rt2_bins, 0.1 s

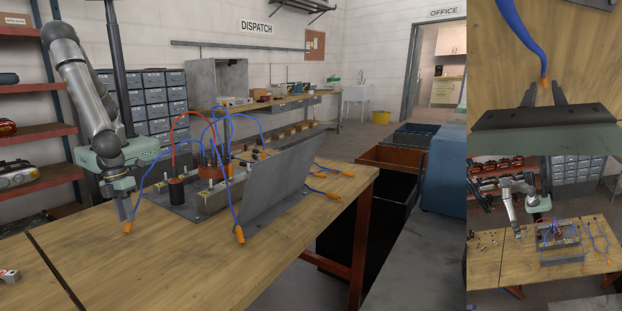R 509 -176 48, 19 0 -98, 96 20 19, 30. Base. Camera 1250 -479 444, -66 69 -29, 73 68 -5

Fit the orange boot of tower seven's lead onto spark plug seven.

0 128 129 125 128 128 128 185 128 128 128
